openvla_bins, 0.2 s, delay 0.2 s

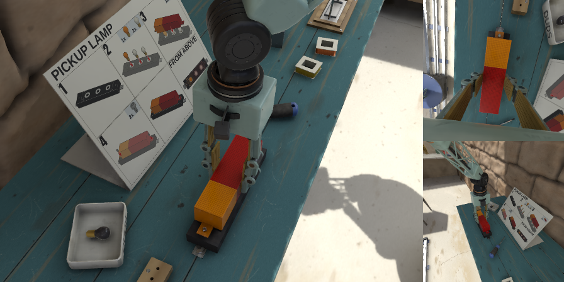R 38 66 916, 0 67 75, -91 -31 28, 56. Camera 801, 0 -67 -75

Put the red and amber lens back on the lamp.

128 130 131 128 128 128 63
